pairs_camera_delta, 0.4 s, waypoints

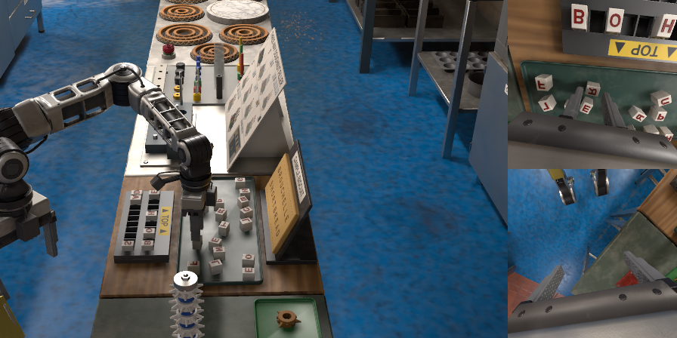R -398 166 1261, -2 86 51, 62 -39 68, 110. L -129 139 1668, -1 86 51, 10 -51 86, 35. Base. Camera 1020, 2 -86 -51

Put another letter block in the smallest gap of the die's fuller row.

R: position x=+0 y=+0 z=+0 | L: position x=-1 y=+15 z=+9 rotation rx=+0.0 ry=+0.2 rz=-0.1 | base forward=+0 left=+0 turn_left=+0.0
